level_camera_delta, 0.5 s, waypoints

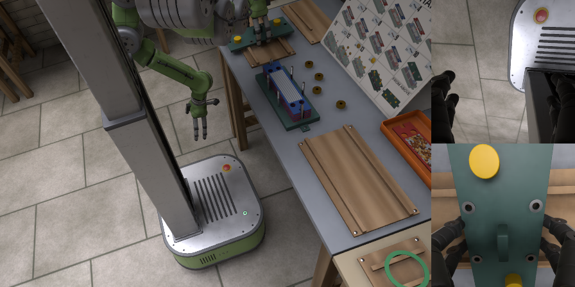R 44 774 1110, 0 100 0, -29 0 96, 97, tips 19 -56 147, 18 56 147, -18 56 147, -18 -56 147. L -251 1076 953, -27 96 4, 28 12 -95, 126, tips 18 74 147, 18 -74 147, -18 -74 147, -18 74 147. Base. Camera 1601, -12 78 61, 99 15 0

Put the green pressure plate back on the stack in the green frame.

R500470500500500500485t500549491i500430478m500430478r500571477 L500500500 B500500500
